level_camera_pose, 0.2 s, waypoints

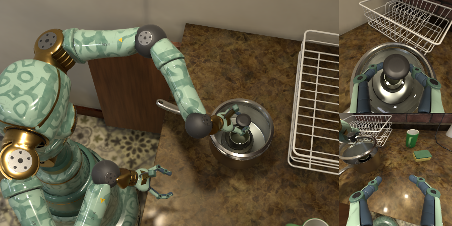R -12 1215 394, 85 53 4, 5 0 -100, 42, tips 0 -27 97, 0 26 97. L 186 1238 578, 72 60 35, 44 0 -90, 34, tips 0 24 96, 0 -21 96. Camera 2308, -1 90 44, 100 1 0
R497804349585553504505500400042t500500500i500500500 L547810394572560535544500410034t500500500i500500500

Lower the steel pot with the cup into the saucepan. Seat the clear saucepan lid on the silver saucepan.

R497804348584553504505500400042i500501500 L547809394572560535544500410020t500480493i500530486
